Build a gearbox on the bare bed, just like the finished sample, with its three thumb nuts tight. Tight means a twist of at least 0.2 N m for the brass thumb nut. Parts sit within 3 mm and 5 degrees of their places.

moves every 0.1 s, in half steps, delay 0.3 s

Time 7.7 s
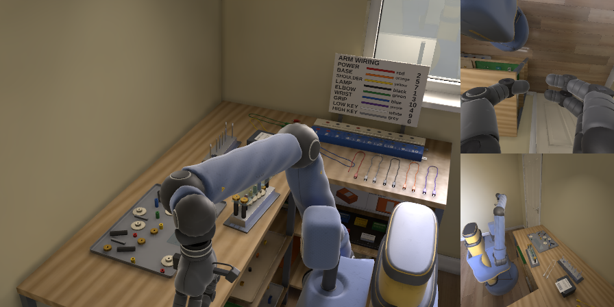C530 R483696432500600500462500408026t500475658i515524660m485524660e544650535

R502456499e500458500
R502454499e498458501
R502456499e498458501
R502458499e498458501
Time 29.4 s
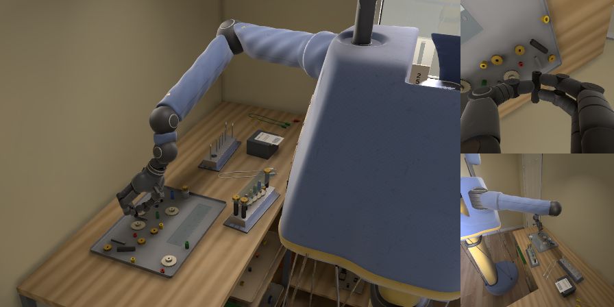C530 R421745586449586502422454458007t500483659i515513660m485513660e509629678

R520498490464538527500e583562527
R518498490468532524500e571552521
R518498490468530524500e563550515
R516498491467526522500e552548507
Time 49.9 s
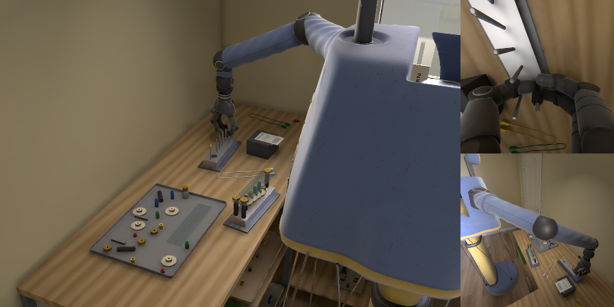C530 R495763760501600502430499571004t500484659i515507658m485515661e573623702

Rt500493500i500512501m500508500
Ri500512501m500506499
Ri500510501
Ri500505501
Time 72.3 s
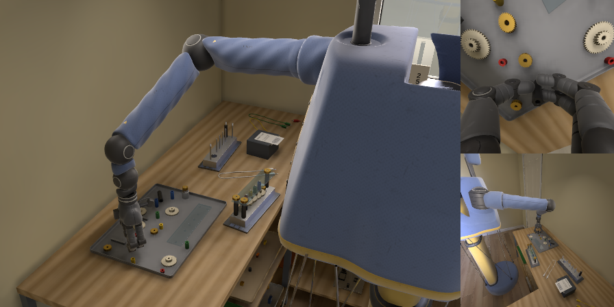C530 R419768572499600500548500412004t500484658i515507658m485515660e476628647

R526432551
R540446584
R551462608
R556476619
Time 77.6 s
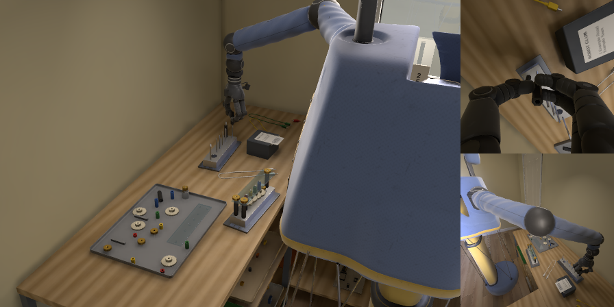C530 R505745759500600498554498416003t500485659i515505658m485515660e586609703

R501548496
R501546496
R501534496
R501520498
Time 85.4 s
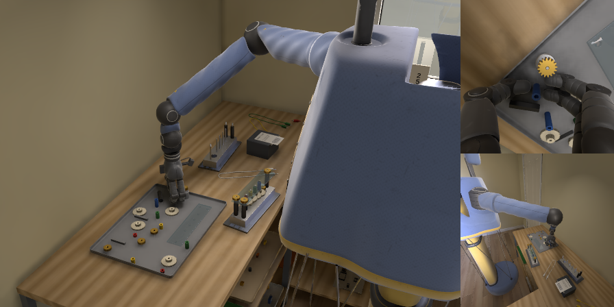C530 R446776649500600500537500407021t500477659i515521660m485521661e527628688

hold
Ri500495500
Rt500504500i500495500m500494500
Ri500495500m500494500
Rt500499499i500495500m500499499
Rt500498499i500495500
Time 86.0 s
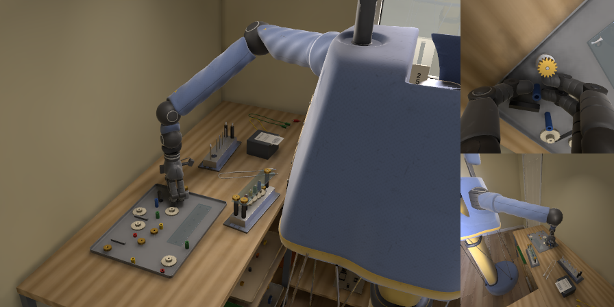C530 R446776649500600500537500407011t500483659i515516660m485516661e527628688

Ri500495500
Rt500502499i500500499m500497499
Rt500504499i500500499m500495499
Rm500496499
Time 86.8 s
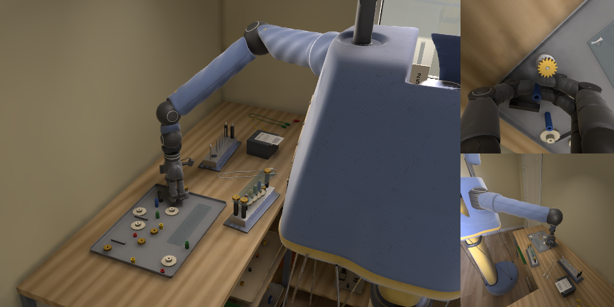C530 R446776649500600500537500407004t500484658i515509659m485513660e527628688

R499434498
R501408498e519452513
R505396503e519446513
R510404514e530452516
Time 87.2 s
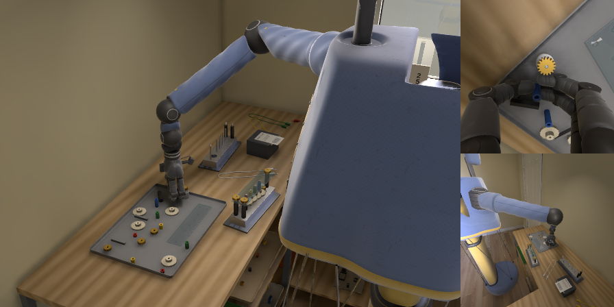C530 R446771649499600500537500407004t500484658i515508659m485513661e529625690

R525424541499498498500e541462519
R539438574499496498500
R553456601499490498500
R559472616500484500500
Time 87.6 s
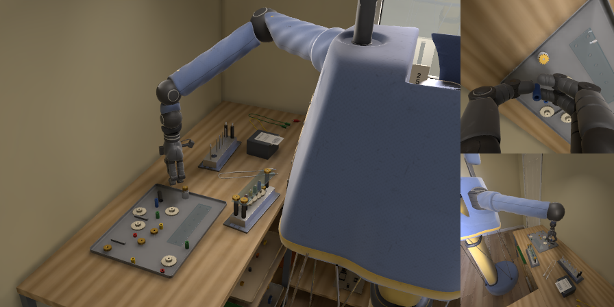C530 R447752652499600500537501407004t500484658i515508659m485513661e536614694

R562482624500480500500
R564490623501478498500
R564494623502478499500
R564492623502476499500e566484512
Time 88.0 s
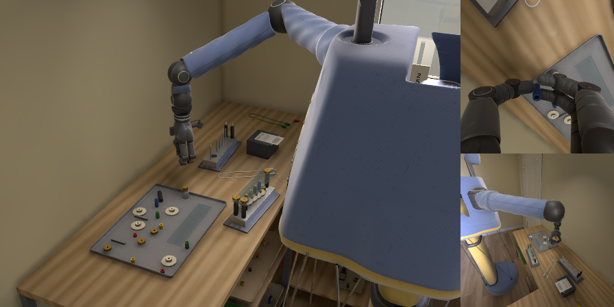C530 R457744671499600500543500410004t500484658i515508659m485513661e551610698

R564492625502476499500e554484507
R562490624502476499500m500495497e552492507
R564492623502476499500e547502505
R564492623502476501500e540498503
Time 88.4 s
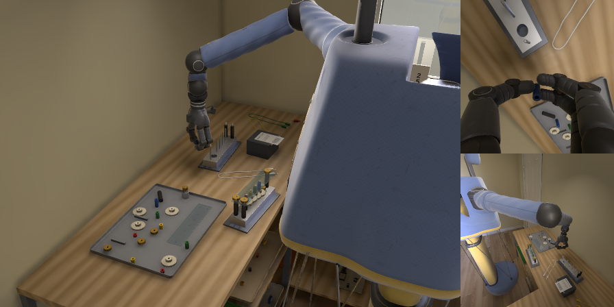C530 R472743700500600499560500420004t500484658i515508659m485513661e570607702

R561494622502478501500
R563496621502482499500
R557504606502486499500
R544510585
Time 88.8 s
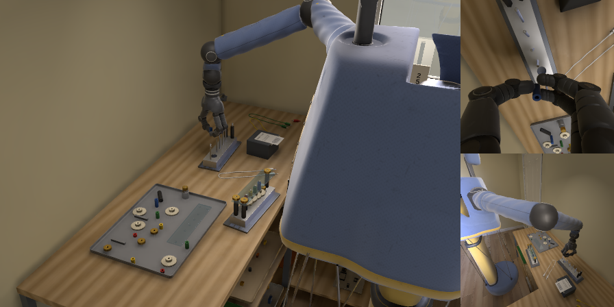C530 R483742724499600499571500430004t500484658i515508659m485513661e579607703

R529518556504498499500
R514526525
R504522505
hold
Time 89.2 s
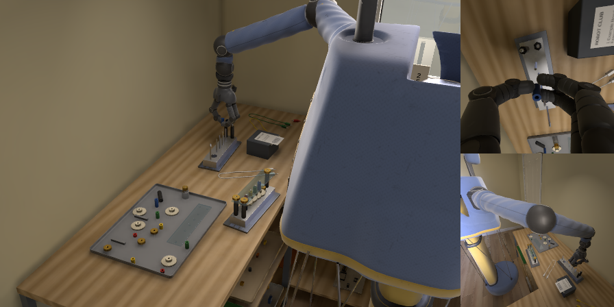C530 R496744748499600499578500438004t500484658i515508659m485513661e583608703

hold
hold
hold
hold
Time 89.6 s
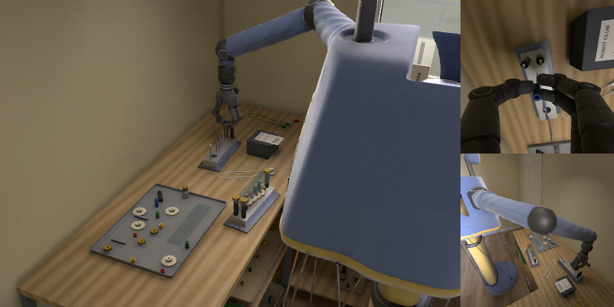C530 R497748751500600500578500438004t500484658i515508659m485513661e581610703

hold
hold
R503502497494500502500
R506508498490500501500
R504510499492500500500
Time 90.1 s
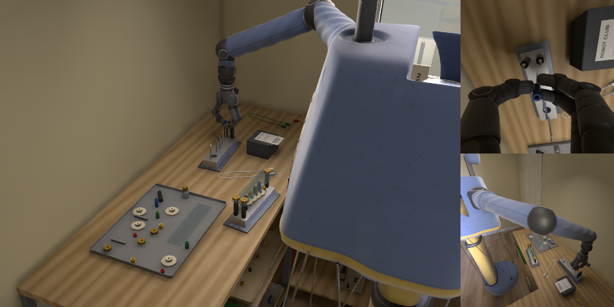C530 R497748751500600500578500438004t500484658i515508659m485513661e582610703

R499510498e481522499
R501516498
R503524497
R501534496
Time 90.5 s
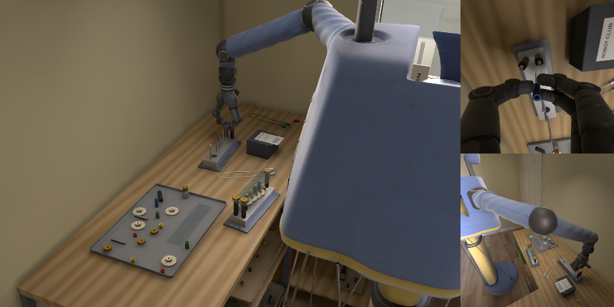C530 R497751751499600495578497438004t500484658i515508659m485513661e580611703

R501544496
R501548498
R501544498
R501532498
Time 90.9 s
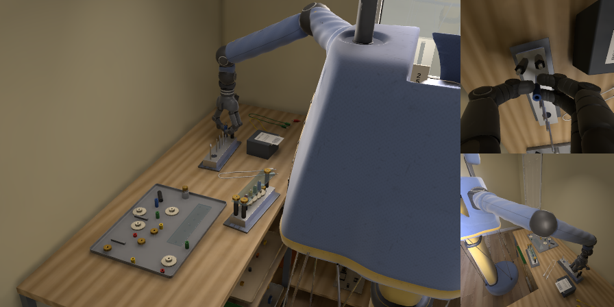C530 R497759750500600495578497438004t500484658i515508659m485513660e577616703

R501518498
R501506498
R503502495
hold
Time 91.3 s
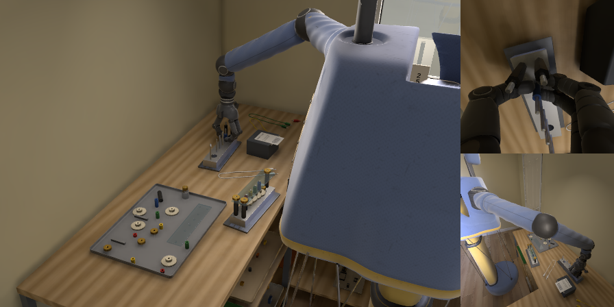C530 R497767751500600495578497438004t500484658i515508659m485513660e574620702

R501498498
hold
hold
Rt500502500m500496498
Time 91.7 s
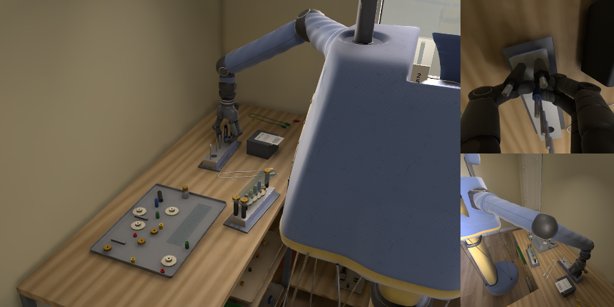C530 R497767750499600495578497438004t500484658i515508659m485513660e574620702

Rt500501500m500499499
Rt500499500i500501500m500501500
Rt500498500i500503500m500502500
Rt500496500i500504500m500503500
Rt500495500i500505500m500504500
Rt500492500i500511501m500508500
Rt500495500i500510501
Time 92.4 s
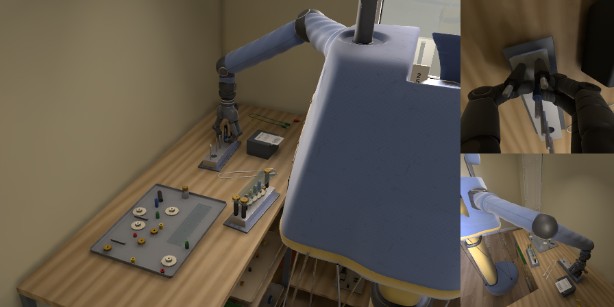C530 R497768750499600495578497438007t500483659i515510659m485514660e574620702

hold
Ri500504500
hold
hold
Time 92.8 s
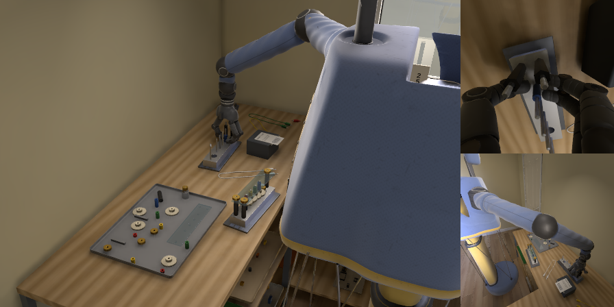C530 R497768750499600495578497438022t500476659i515520660m485522660e574620702

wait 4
R501492498
R501474498
R501452498
R503422497
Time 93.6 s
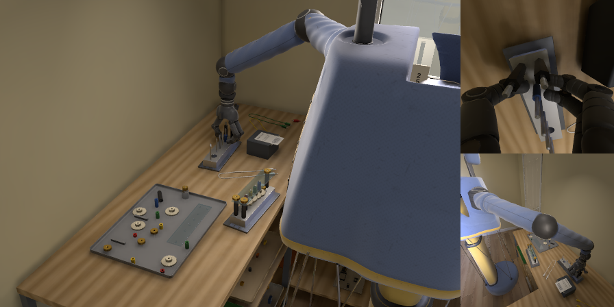C530 R497767750499600495578497438024t500475659i515522660m485523660e574620702

R501404496
R501410496
R498430492e500474500
R486452475499502498500
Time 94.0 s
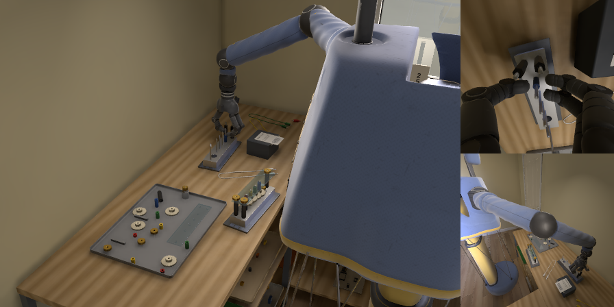C530 R497754750499600495578498438024t500475659i515523660m485523660e581614703

R471468450499508498500
R452480422499526498500
R439486399499548498500
R434494390501562496500e459506495
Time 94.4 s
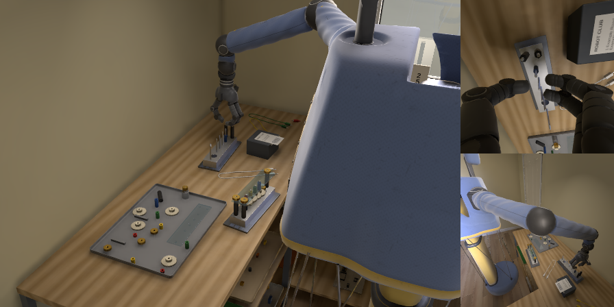C530 R494743745499600495577498436024t500475659i515523660m485523660e583609703

R436500390501570496500
R435498394499574498500
R441500399499576498500
R442500404499576498500
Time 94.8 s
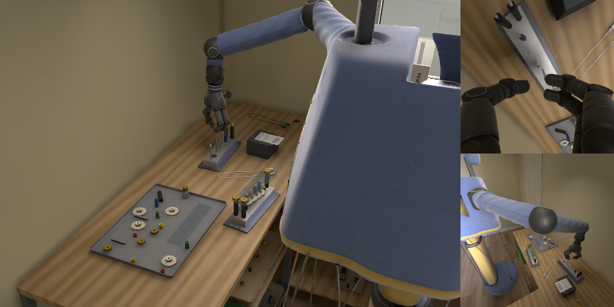C530 R480742724500600497544497410024t500475659i515523660m485523660e577610703

R443500406499576498500e443514492
R445498406499576498500e443512492
R443498406500576500500e441518490
R445500406500576500500e440524489
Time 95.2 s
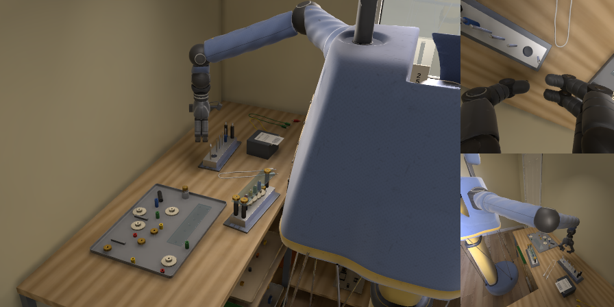C530 R468743704500600498490498401024t500475659i515523660m485523660e568614702

R442496404500576500500e437518485
R441500401499576498500e430524481
R438502395500574500500e422528477
R434504388500574500500e417528473
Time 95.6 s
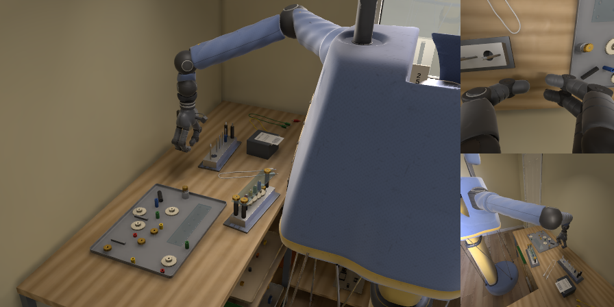C530 R456743685500600499439499421024t500475659i515523660m485523660e555616699

R433514386500566500500e413532467
R434526390500556500500e407538461
R447542412500534500500
R462558436
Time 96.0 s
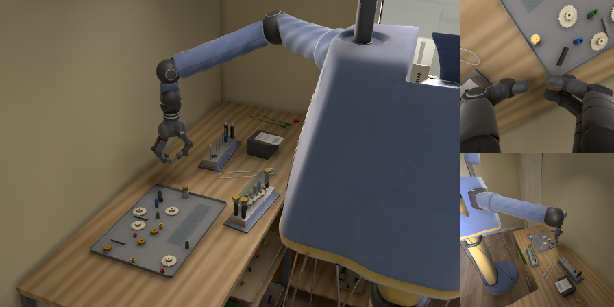C530 R442745663500600500407500462024t500475659i515523660m485523660e538622694

R482572468501502502500
R496582487
R501570498e490536488
R502548499
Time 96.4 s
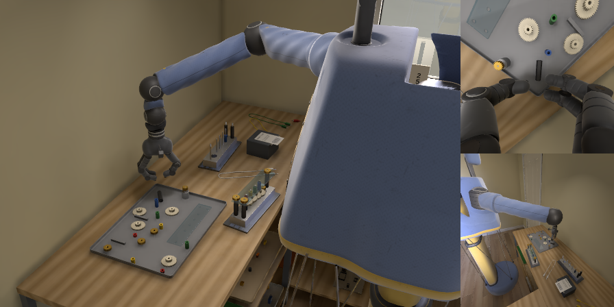C530 R433757649501600500403501477024t500476659i515523660m485523660e525630687

R501524498
R503510497
hold
R499498498
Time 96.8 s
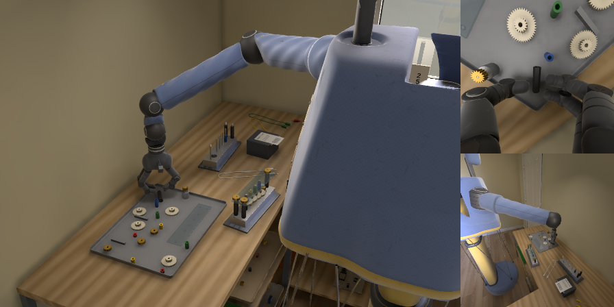C530 R433769649500600500403500477024t500475659i515523660m485523660e523636685

hold
hold
R501496498
hold
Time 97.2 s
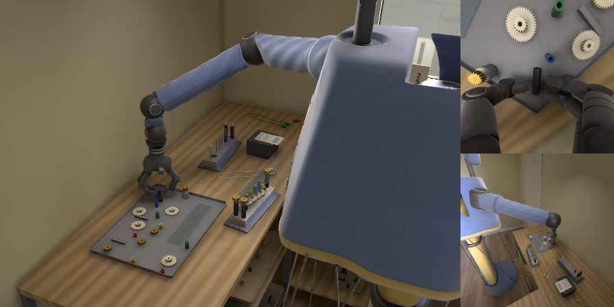C530 R433770649500600500403500477024t500476659i515523660m485523660e523636685

hold
R502506499
R502516499
R502520499
R500518500
R502516499
